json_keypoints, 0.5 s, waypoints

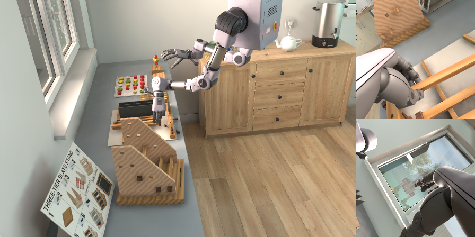R 597 -7 284, 64 57 -51, 2 66 76, 96, tips 15 -12 123, 26 105 124, 5 106 125, -16 106 122, -40 102 103. L 443 360 76, 11 9 -99, 63 -78 0, 8, tips 15 -36 124, 21 -59 125, 5 -59 125, -12 -42 56, -28 -40 51. Base. Camera -708 1677 1083, 52 -69 -50, -82 -57 -6
{"right": {"points": [520.4, -76.4, 346.0, 596.0, -45.5, 240.6, 598.0, 30.5, 328.2], "thumb": [15.0, -12.1, 123.1], "index": [25.9, 105.5, 124.4], "middle": [5.0, 106.4, 125.3], "ring": [-16.1, 106.2, 121.7], "little": [-39.7, 102.0, 103.2]}, "left": {"points": [429.6, 349.4, 195.0, 451.5, 349.3, 76.2, 434.1, 370.8, 76.2], "thumb": [14.8, -36.4, 123.8], "index": [21.5, -59.0, 125.4], "middle": [5.0, -59.1, 124.7], "ring": [-11.7, -42.0, 56.3], "little": [-27.6, -39.6, 50.9]}, "base": [0.0, 0.0, 0.000]}

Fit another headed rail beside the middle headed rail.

{"right": {"thumb": [15.0, -12.0, 123.1], "index": [25.9, 105.4, 124.4], "ring": [-16.1, 106.2, 121.8]}, "left": {"points": [397.4, 350.7, 271.4, 414.7, 350.9, 152.2, 407.9, 369.7, 152.9], "thumb": [19.9, -69.6, 106.7], "index": [19.5, -39.4, 116.8], "middle": [5.0, -42.8, 116.1], "ring": [-11.6, -41.9, 56.4], "little": [-27.4, -39.5, 50.9]}, "base": [0.1, 0.1, 0.001]}
